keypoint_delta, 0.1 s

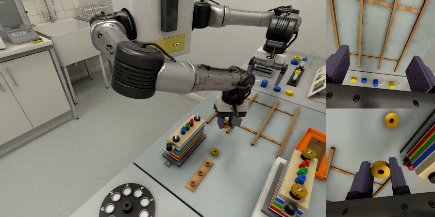R 226 451 493, 0 100 -1, -100 0 -2, 29. L 382 339 631, 0 100 0, -77 0 64, 94. Base. Camera 1418, 0 62 79, 100 0 0

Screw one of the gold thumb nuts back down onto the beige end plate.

R486472507469500510528500492 L500501500 B500500500
